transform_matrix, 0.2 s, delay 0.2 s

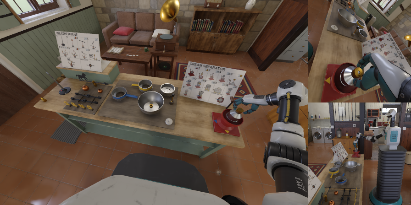R 519 -458 192, 0 0 -100, 56 83 0, 39, tips 15 20 124, 24 74 125, 7 74 125, -10 41 66, -22 39 60. Base. Camera 72 7 733, 61 11 -79, 17 -99 -1
matrix: -0.830 0.557 -0.002 0.519 0.557 0.830 0.001 -0.458 0.002 0.000 -1.000 0.192; gripper: 0.039; thumb: 0.015 0.020 0.124; index: 0.024 0.074 0.125; middle: 0.007 0.074 0.125; ring: -0.010 0.041 0.066; little: -0.022 0.039 0.060
base: 0.000 0.000 0.000

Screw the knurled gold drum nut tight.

matrix: -0.954 0.298 -0.004 0.519 0.298 0.954 -0.001 -0.458 0.003 -0.002 -1.000 0.193; thumb: 0.016 0.021 0.124; middle: 0.006 0.074 0.125; little: -0.021 0.039 0.060
